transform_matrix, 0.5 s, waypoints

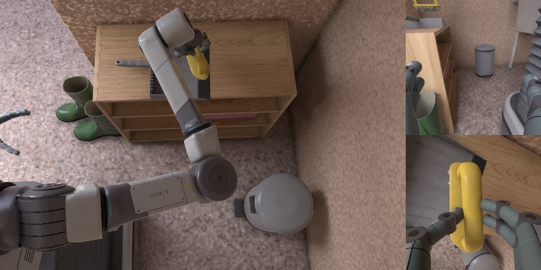R 624 -550 793, 31 -20 -93, 31 -90 30, 20, tips 0 -20 145, 12 17 146, -12 18 146. L 432 90 589, -15 -99 -7, -99 15 -8, 126, tips 0 75 145, 12 -74 147, -12 -74 147. Camera 88 -535 1676, 27 -3 -96, -4 -100 2
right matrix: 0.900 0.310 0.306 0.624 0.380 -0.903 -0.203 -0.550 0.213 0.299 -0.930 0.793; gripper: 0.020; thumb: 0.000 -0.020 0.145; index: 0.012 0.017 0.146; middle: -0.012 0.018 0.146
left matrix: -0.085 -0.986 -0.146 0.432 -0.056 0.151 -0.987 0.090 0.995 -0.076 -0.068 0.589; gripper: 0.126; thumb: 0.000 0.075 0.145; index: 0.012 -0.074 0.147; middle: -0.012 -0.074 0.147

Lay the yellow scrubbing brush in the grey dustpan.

right matrix: 0.976 -0.026 0.214 0.645 0.039 -0.955 -0.293 -0.445 0.212 0.294 -0.932 0.772; gripper: 0.006; thumb: 0.000 -0.004 0.138; index: 0.012 0.005 0.142; middle: -0.012 0.006 0.142
left matrix: -0.085 -0.986 -0.146 0.432 -0.055 0.151 -0.987 0.090 0.995 -0.076 -0.067 0.589
